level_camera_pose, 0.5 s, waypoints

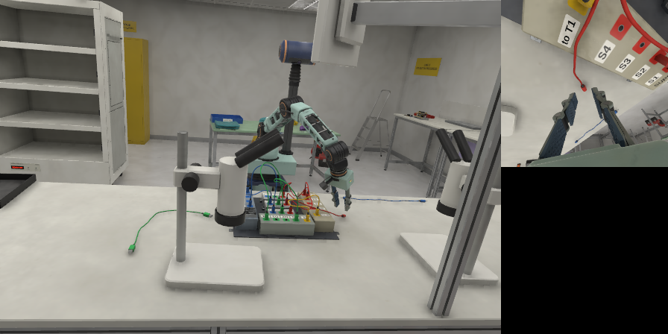R 428 529 1229, 32 88 35, -73 -1 68, 36. Base. Camera 606, 2 31 95, 100 -8 0
R607632557532588535427499568036 B500500500

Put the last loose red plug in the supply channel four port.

R612646562531587537424500565032
